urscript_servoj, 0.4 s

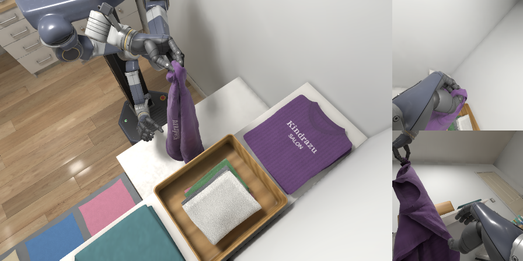R joints 92 -47 -45 73 128 -75 -116, 485 -96 260, 95 28 14, 12 -74 66, 49, tips 15 15 124, 21 79 126, 4 79 125, -13 79 122, -27 81 109. L joints -30 93 -30 65 -45 -111 118, 576 -4 761, 97 -9 -21, -9 -100 -1, 0, tips 18 -47 121, 21 -60 126, 4 -55 125, -12 -51 122, -28 -53 109. Torso joints 680. Base. Camera 920 -181 1286, -30 22 -93, 59 81 0
servoj([1.6058, -0.8188, -0.7830, 1.2673, 2.2342, -1.3112, -2.0279]) # right
rq_move(125) # right
set_thumb([0.015, 0.015, 0.124]) # right
set_index([0.021, 0.079, 0.126]) # right
set_middle([0.004, 0.079, 0.125]) # right
set_ring([-0.013, 0.079, 0.122]) # right
set_little([-0.027, 0.081, 0.109]) # right
servoj([-0.5192, 1.6298, -0.5214, 1.1377, -0.7887, -1.9331, 2.0549]) # left
rq_move(255) # left
set_thumb([0.018, -0.047, 0.121]) # left
set_index([0.021, -0.060, 0.126]) # left
set_middle([0.004, -0.055, 0.125]) # left
set_ring([-0.012, -0.051, 0.122]) # left
set_little([-0.028, -0.053, 0.109]) # left
set_torso([0.680])
set_base([0.000, 0.000, 0.0000])

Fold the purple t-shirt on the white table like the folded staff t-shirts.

servoj([1.6052, -0.8196, -0.7829, 1.2682, 2.2339, -1.3110, -2.0277]) # right
rq_move(124) # right
set_index([0.021, 0.078, 0.126]) # right
set_ring([-0.012, 0.079, 0.122]) # right
servoj([-0.5550, 1.6081, -0.4732, 1.1700, -0.8635, -1.9322, 2.0115]) # left
rq_move(254) # left
set_thumb([0.021, -0.076, 0.103]) # left
set_index([0.020, -0.034, 0.115]) # left
set_middle([0.005, -0.045, 0.120]) # left
